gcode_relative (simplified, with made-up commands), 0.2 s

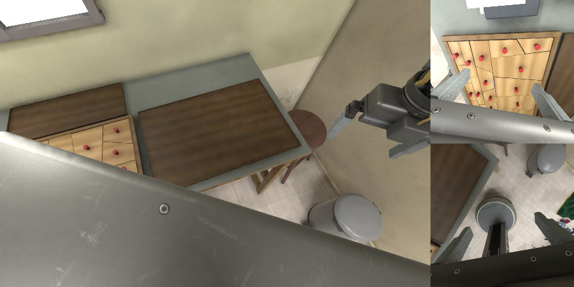R 370 -210 327, 0 0 -100, -8 -100 0, 110. L 65 747 185, 7 -19 -98, 93 36 0, 110. Base. Camera 111 19 668, 44 14 -89, 30 -96 0

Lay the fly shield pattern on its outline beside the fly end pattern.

M2
